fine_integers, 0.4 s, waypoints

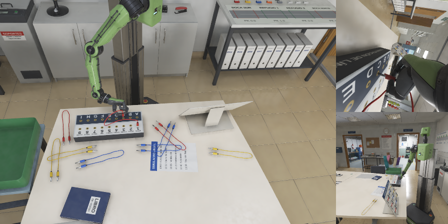R 185 -433 105, 80 -43 -42, 48 88 0, 2, tips 19 34 106, 18 57 107, 6 45 63, -10 44 55. Base. Camera 868 -1157 1358, -28 57 -77, 84 53 8
18487,-43335,10503,4954,19516,-3174,205,1855,3420,10610,1849,5717,10712,648,4531,6250,-1035,4362,5528,0,0,0

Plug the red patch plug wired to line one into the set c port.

18448,-43333,10195,4999,19516,-3210,109,1958,4322,10155,1987,4839,10221,650,4530,6261,-1036,4365,5521,0,0,0
